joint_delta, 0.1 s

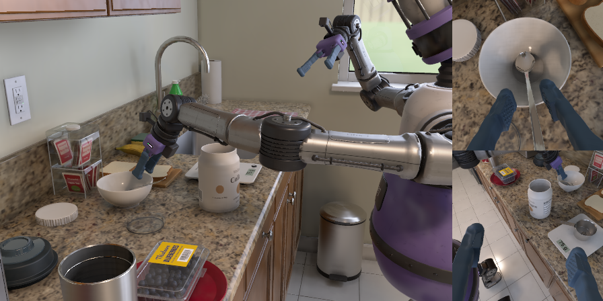R joints 62 70 -10 123 -60 82 19, 367 -248 1257, 39 74 -54, 73 -61 -30, 100. L joints 94 10 -90 44 -102 62 25, 769 112 1026, 55 -12 -83, -20 -98 0, 31. Torso joints 225. Camera 269 1133 1438, 25 -92 -31, -97 -26 -1

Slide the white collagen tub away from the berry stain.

R502499499501499500501500 L539562500631485523564512
